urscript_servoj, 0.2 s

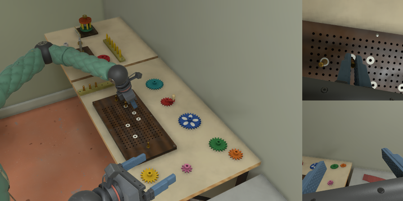R joints 45 60 0 134 -119 65 16, 651 -360 424, 93 37 -7, 37 -90 25, 110. L joints 82 57 -75 116 -108 90 62, 760 286 70, 33 3 -94, 9 -100 0, 9. Torso joints 533. Base. Camera 474 -868 1121, 23 72 -65, 95 -30 1
servoj([0.7859, 1.0557, -0.0047, 2.3351, -2.0843, 1.1330, 0.2834]) # right
rq_move(0) # right
servoj([1.4350, 1.0018, -1.3075, 2.0257, -1.8812, 1.5747, 1.0802]) # left
rq_move(235) # left
set_torso([0.533])
set_base([0.000, 0.000, 0.0000])

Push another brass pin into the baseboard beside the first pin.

servoj([0.7848, 1.0558, -0.0037, 2.3356, -2.0840, 1.1323, 0.2832]) # right
servoj([1.4176, 0.9991, -1.3134, 2.0260, -1.8987, 1.5591, 1.0841]) # left
rq_move(255) # left
set_base([0.000, 0.000, -0.0003])
